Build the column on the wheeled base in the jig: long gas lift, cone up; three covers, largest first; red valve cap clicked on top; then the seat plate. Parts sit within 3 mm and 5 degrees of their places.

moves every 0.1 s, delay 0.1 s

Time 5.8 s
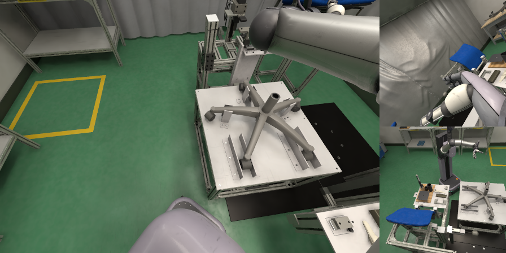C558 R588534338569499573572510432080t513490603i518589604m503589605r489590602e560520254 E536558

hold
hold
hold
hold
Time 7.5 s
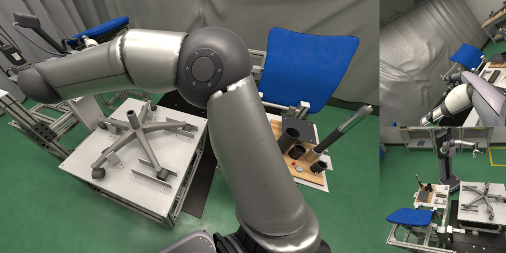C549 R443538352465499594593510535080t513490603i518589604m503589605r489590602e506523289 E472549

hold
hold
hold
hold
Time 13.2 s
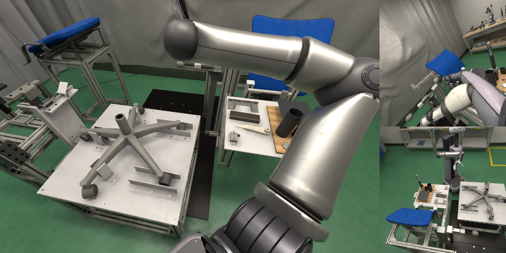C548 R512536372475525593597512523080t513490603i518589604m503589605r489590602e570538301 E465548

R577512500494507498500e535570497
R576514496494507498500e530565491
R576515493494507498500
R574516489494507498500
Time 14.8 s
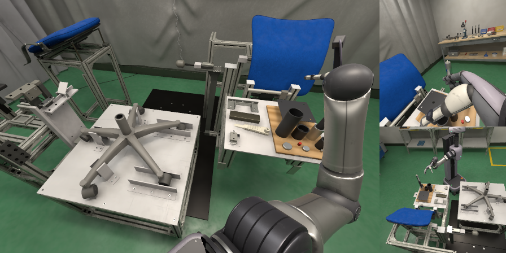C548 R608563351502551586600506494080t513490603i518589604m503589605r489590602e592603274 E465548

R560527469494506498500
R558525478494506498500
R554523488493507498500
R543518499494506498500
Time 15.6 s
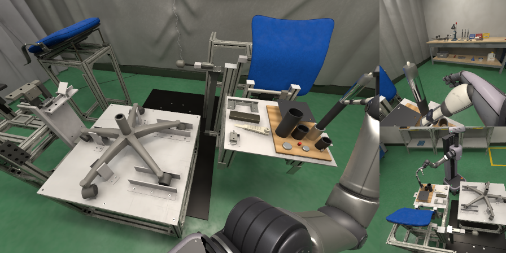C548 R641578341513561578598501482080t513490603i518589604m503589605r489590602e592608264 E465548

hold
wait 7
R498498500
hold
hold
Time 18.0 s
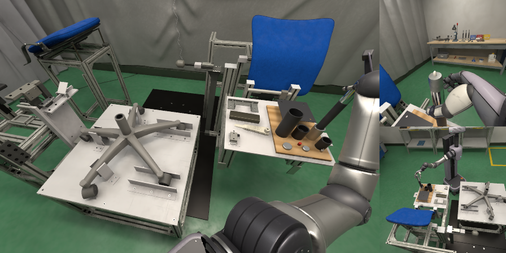C548 R644575356515562577598500481053t513507605i518572606m503573605r490574602e594599273 E465548

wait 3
Rt500504500i500496500m500495500r500495500
hold
Rt500504500i500496500m500495500r500495500
Rt500504500i500496500m500495500r500495500
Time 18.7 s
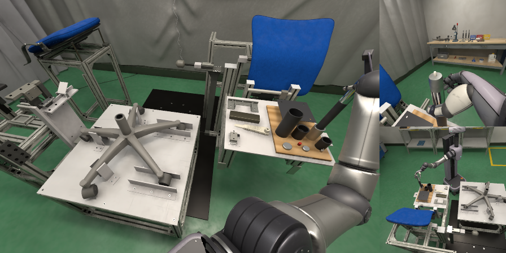C548 R644575357515561577598500481047t513509605i518569606m503569605r490570602e594599274 E465548

Rt500504500i500495500m500495500r500495500
Rt500504500i500495500m500495500r500495500
Rt500504500i500494500m500495500r500495500
Rt500504500i500494500m500495500r500495500
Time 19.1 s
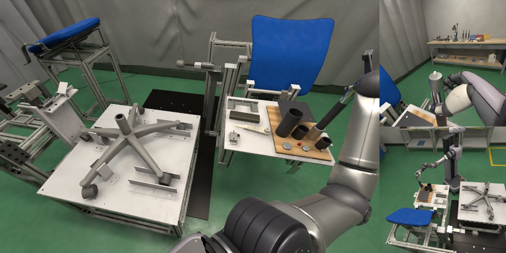C548 R644575357515561577598500481037t513514605i518564606m504563605r490564602e594599273 E465548

Rt500504500i500494500m500495500r500495500
Rt500505500i500494500m500495500r500495500
Rt500505500i500493500m500495500r500495500
Rt500505500i500493500m500495500r500495500
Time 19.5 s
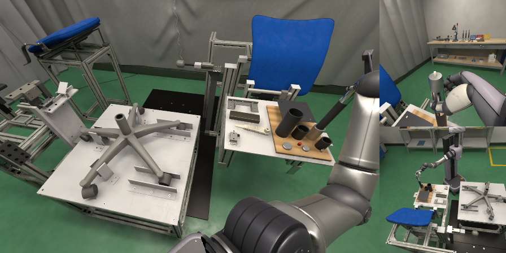C548 R644575357515561577598500481027t513518605i518557606m504557605r490558602e594599273 E465548

Rt500504499i500497499m500499499r500493500
Rt501513496i500494497m500498498
Rt502521494i499490496m500496498
Rt502522493i499488496m500494498
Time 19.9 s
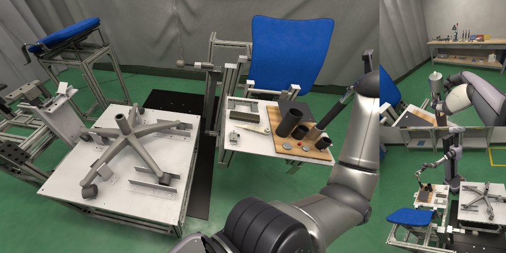C548 R644575357515561577598500481023t513519605i518555606m503556605r490551602e594599273 E465548

Ri499487496m500493498r500496499
Rr500496498
R499496500
R498491500i500487496
R498483500
R498473500
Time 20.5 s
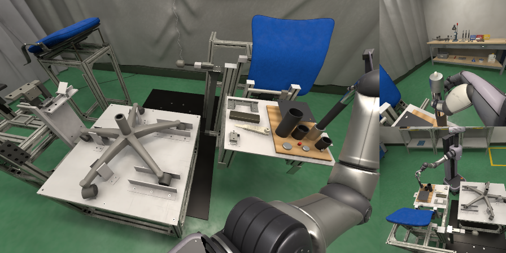C548 R644575356515562577598500481021t512521604i517554605m503555605r489550602e594599274 E465548

R498469499
R498470498
R498477499
hold
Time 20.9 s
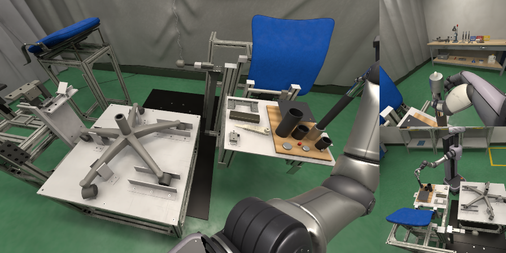C548 R644567357515562577598500481021t512521604i517554605m503555605r489550602e595594277 E465548

hold
R498496499
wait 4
R498497498
hold
hold
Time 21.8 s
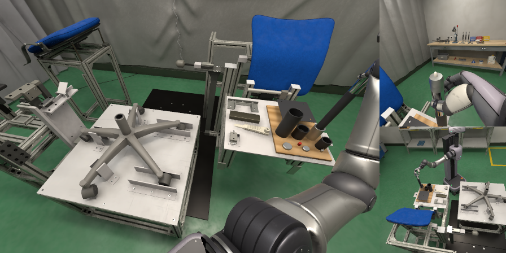C548 R644564357515562577598500481021t512521604i517554605m503555605r489550602e595592278 E465548

hold
R498490499
R498481499
R498466499
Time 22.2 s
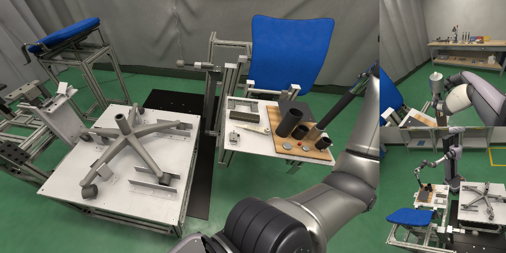C548 R644563356515562577598500481021t512521604i517554605m503555605r489550602e595592278 E465548

R497454499
R493443501500499500500
R486438505500498500500
R472440512500495500500
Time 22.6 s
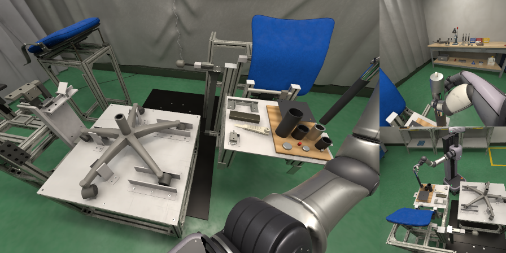C548 R643549357514562577598500481021t512521604i517554605m503555605r489550602e594584284 E465548

R458447519500492500500
R442462527500489499500
R431477532501487499500
R424489536501485500500t504521494r501498500
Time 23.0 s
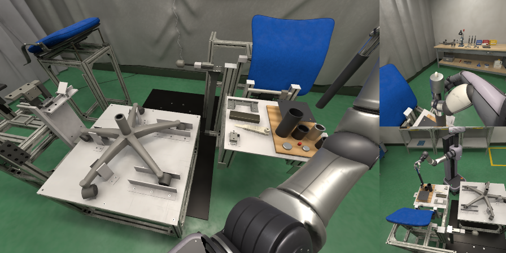C548 R630533364507562578600500491021t512521604i517554605m503555605r489550602e590572293 E465548

R421497537500484500500
R419500537500484500500
R418502535500483500500
R417503533500483500500
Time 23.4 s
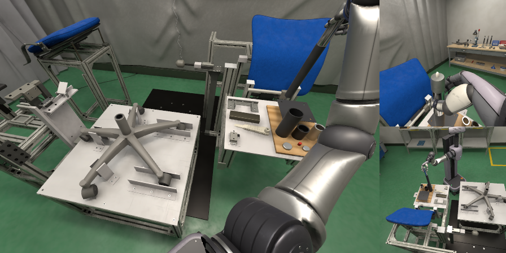C548 R604532376494562578600500508021t512521604i517554606m503555605r490550602e587568296 E465548

R417503531500483501500
R417504528500483501500
R416504526500483501500
R416505522500483500500m501493497r500497499
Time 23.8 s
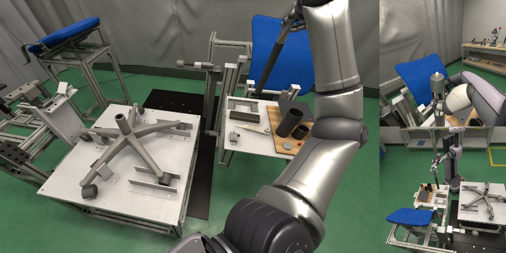C548 R577534387479562576596500526021t512521604i517554606m503555605r490550602e584565300 E465548

R416506520501483500500
R416507517501483500500
R416508514501482501500
R415508511500482501500
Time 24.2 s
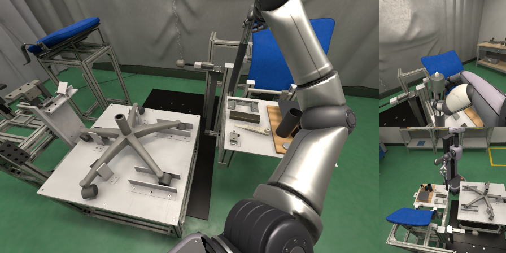C548 R549537394466562571590500544021t513520604i517554605m504555605r489549602e578560305 E465548

R415508508500483501500
R416509506500483500500e471491517
R416509503500483500500e469493517
R417510501500483500500
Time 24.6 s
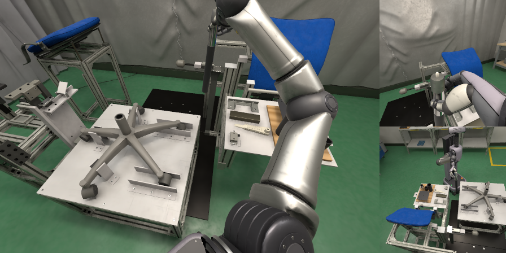C548 R521541397452562562579500561021t513520604i517554605m504555605r489549602e569556310 E465548

R417510498501483501500
R417512495501483501500
R418512492501483501500
R419513489500483500500
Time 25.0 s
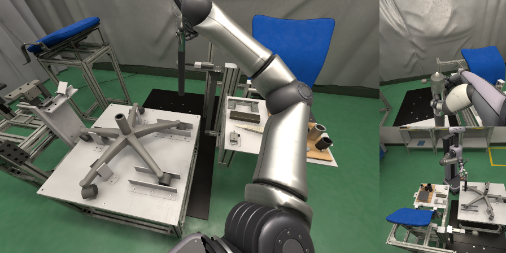C548 R493545397441562552566500575021t513520604i517554605m504555605r489549602e558554315 E465548

R419512487500484500500
R420513485500484500500e458501510
R420513483501484500500
R422515481501484501500
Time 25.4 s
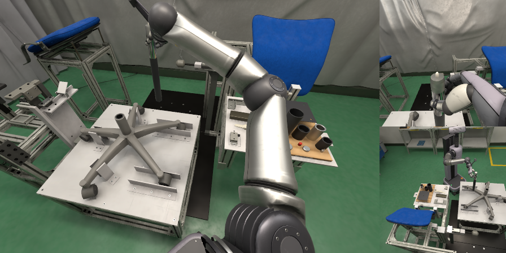C548 R469550394434562542553500585021t513520604i517554605m504555605r489549602e546553319 E465548

R422515480500484501500
R423515479500484501500
R425514480500485500500
R433515483501487500500
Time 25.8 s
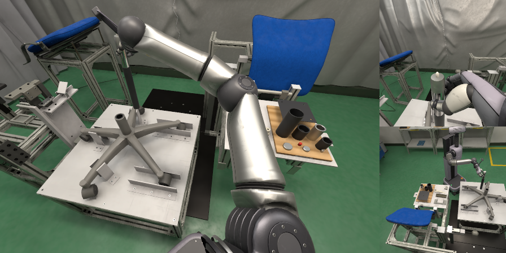C548 R440557387426562527535500594021t513520604i517554605m504555605r489549602e531554320 E465548

R443516487501490500500
R459515493
R472513497
R486508499
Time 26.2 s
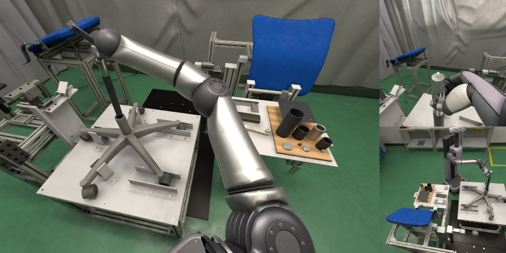C548 R422563383424562519524500597021t513520604i517554605m504555605r489549602e516555319 E465548

hold
R499498498
hold
hold
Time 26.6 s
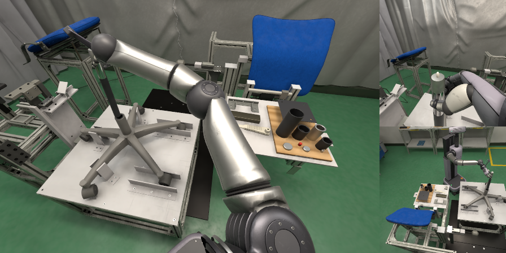C548 R419565384424562519524500597021t513520604i517554605m504555605r489549602e512556318 E465548

hold
hold
hold
hold
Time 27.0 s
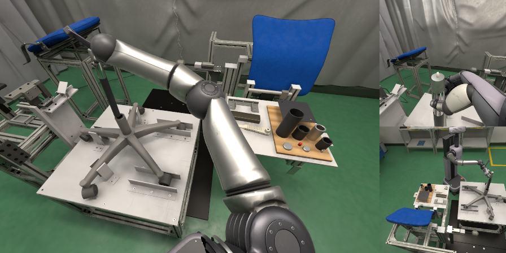C548 R419565384424562519524500597021t513520604i517554605m504555605r489549602e512556318 E465548

R502497497
hold
hold
hold
hold
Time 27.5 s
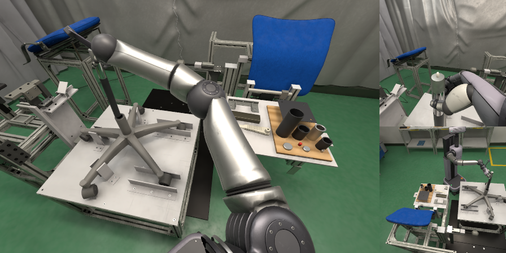C548 R419565383424562519524500597021t513520604i517554605m504555605r489549602e513556318 E465548

R501497498
R502498499
R502499500
R503500500
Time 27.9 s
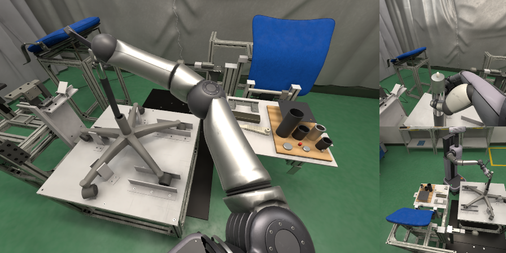C548 R420565384424562519524500597021t513520604i517554605m504555605r489549602e513556318 E465548

R502500500
R502500500
R502500501
R503500501
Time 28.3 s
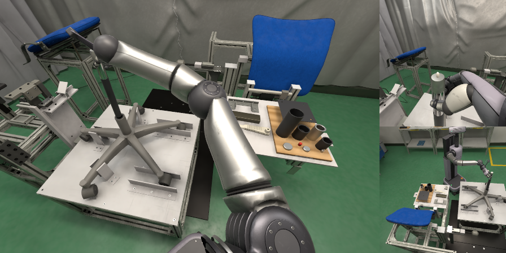C548 R420565384424562519524500597021t513520604i517554605m504555605r489549602e513557318 E465548

hold
hold
Rm500494498
hold
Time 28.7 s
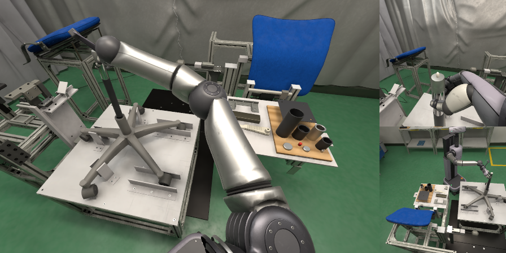C548 R421566385424562519524500597021t513520604i517554605m504555605r489549602e514557319 E465548

hold
hold
R500497498
R500498498
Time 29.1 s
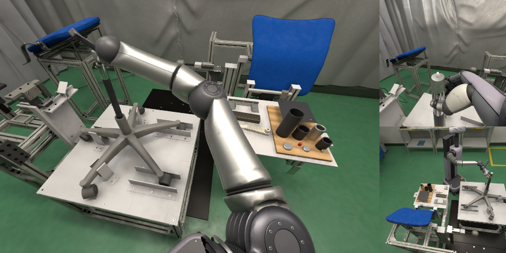C548 R421566385424562519524500597021t513520604i517554605m503555605r489549602e514557319 E465548

R499498497
hold
R499498497
R500499498
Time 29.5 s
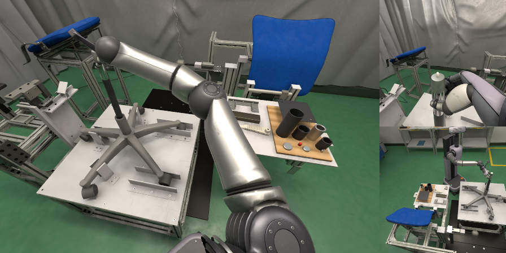C548 R420567385424562519524500597021t513520604i517554605m503555605r489549602e514557319 E465548

R500501498
R501503498
R501504498
R501503498
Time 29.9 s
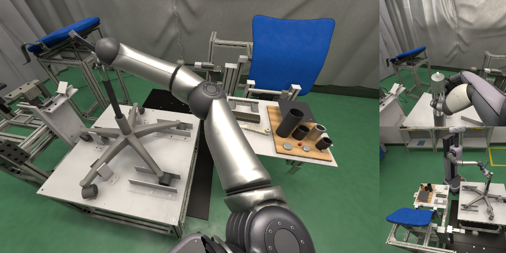C548 R420567385424562519524500597021t513520604i517554605m503555605r489549602e514557319 E465548

R500501498
hold
hold
hold
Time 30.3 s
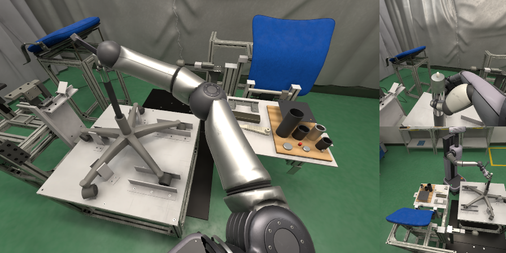C548 R420569385424562519524500597021t513520604i517554605m503555605r489549602e514558319 E465548

R497501498500500499500
R493505498500500497500
R489510498500500496500
R488514498500500495500
R490523498500500496500e486513498
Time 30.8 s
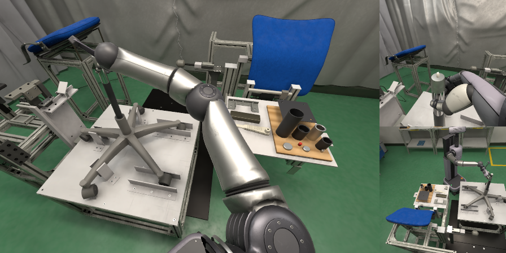C548 R418571385425564519524499597021t513520604i517554605m503555605r489549602e511558318 E465548

R492533498500500497500
R496542498500500498500
R498547498
R500549497
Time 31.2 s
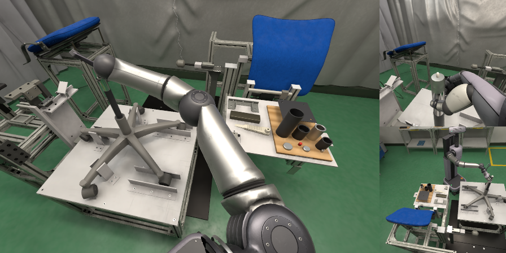C548 R415582385428567519524499597021t513520604i517554605m503555605r489549602e508563318 E465548

R500550498
R501551498
R501551498
R501546498
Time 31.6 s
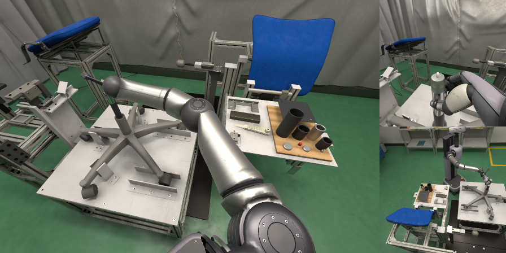C548 R415597385428567519524498597021t513520604i517554605m503555605r489549602e508570319 E465548

R501540498
R501529498
R500520498
R500509498
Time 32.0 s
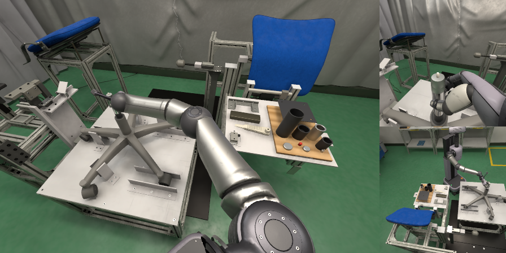C548 R415614385428567519524498597021t513520604i517554605m503555605r489549602e508577319 E465548

hold
hold
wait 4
R501500498t502511497i500493498m500497499r500499500
R504499497t499500500i500499500m500499500r500499500
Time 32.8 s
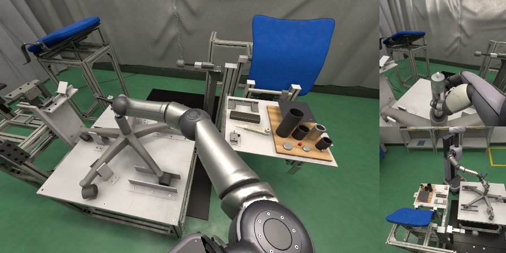C548 R415617385428567519524498597021t513520604i518554606m503555605r489549602e507578319 E465548

R512497495t500498500i500501500m500501500r500502500e516501506
R522494494t500497500i500503500m500503500r500503500
R537490494500502500500t500497500i500503500m500504500r500505500
R551486496500503500500t500494500i500508500m500508500r500512500
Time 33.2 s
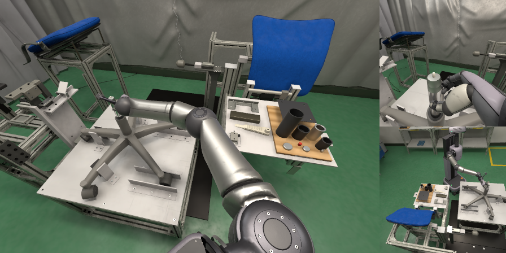C548 R419616384428567519524498597027t513518605i518557606m503557605r489551602e511578320 E465548

R563483503500507500500t500487500i500516500m500515500r500516500
R571482510500511501500t500481499i500522499m500519500r500522501
R575481516501514501500t500479499i500520500m500522500r500526500e558492501
R576480519501515501500e556496497
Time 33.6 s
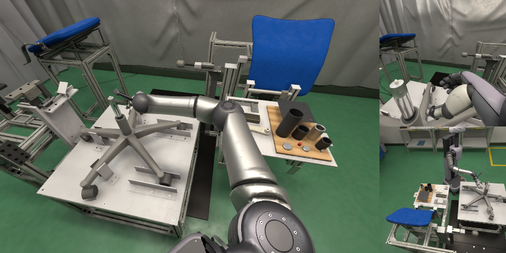C548 R439611386430567525532498595062t513502605i518577606m503575606r489572603e529575324 E465548

R576480519501516500500i500507499r500511499
R577480518501516500500
R577481515501516500500m500501500
R578482512500516501500
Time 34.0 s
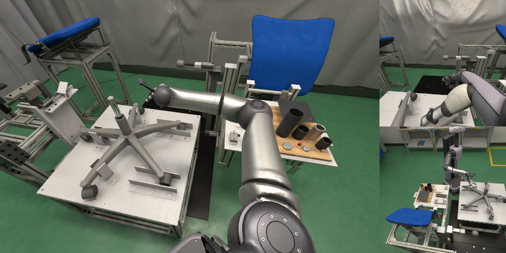C548 R465604392435566538549497587080t513491604i518587605m503587605r489588603e547573322 E465548

R578482509500517501500
R578483507501518501500
R578484504501518500500
R578485501501518500500
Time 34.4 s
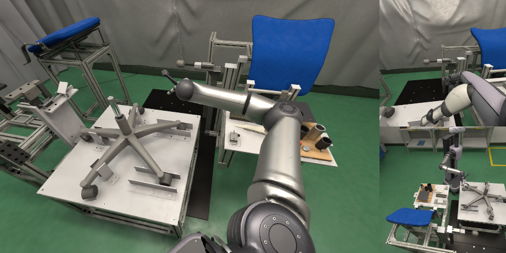C548 R491599396443565551565498576080t513491604i518587605m503587606r489588603e563571317 E465548

R579486497501518500500
R579487493501519501500
R579488489501519501500
R578489485501520501500
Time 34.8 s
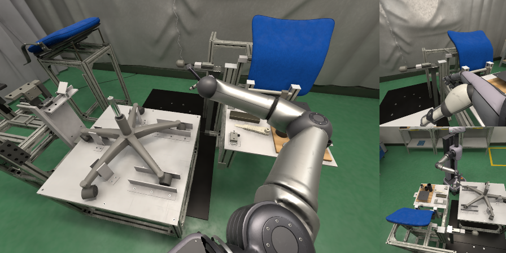C548 R517595396454564562579497561080t513491604i518587605m503587606r489588603e576571308 E465548

R577490481501520501500
R576491477501520501500
R575493473501520500500
R574494470501520500500e527507460
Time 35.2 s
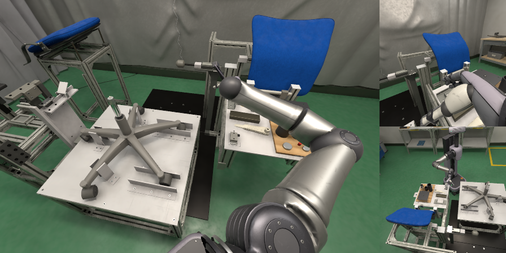C548 R543592390468562572591498542080t513491604i518587605m503587606r489588603e587574297 E465548

R572496466501520500500e526506456
R570497462501520501500
R568498458501520501500
R566499455500520501500
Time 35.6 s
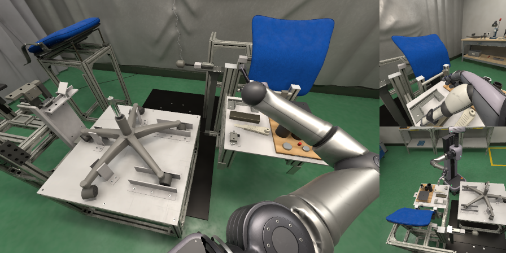C548 R568590379485561578598498521080t513491604i518587605m503587606r489588603e596576283 E465548

R564501452500519501500
R561503450500519501500
R559507450501518500500
R556513452501517500500
